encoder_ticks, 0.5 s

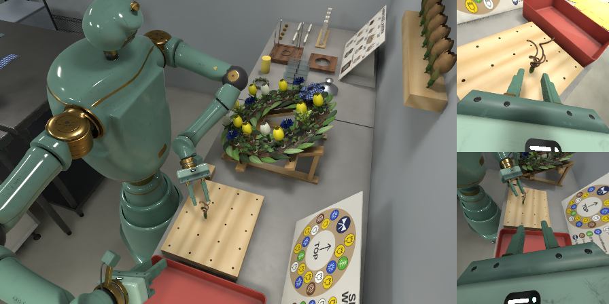R joints 81 91 -79 87 -65 101 -150, 391 -436 254, 13 81 -57, 91 13 39, 34. L joints 90 -1 -130 115 20 -73 -47, 357 -122 56, 53 -63 -57, -76 -65 1, 35. Torso joints 366. Base. Camera 661 -641 971, -24 62 -75, 94 34 -1
2970,3086,1151,3037,1304,3198,344,34,3071,2039,565,3362,2272,1218,1509,35,366,0,0,2048

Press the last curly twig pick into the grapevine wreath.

2970,3086,1151,3037,1305,3198,345,34,3035,2008,563,3255,2240,1291,1484,35,366,0,0,2048
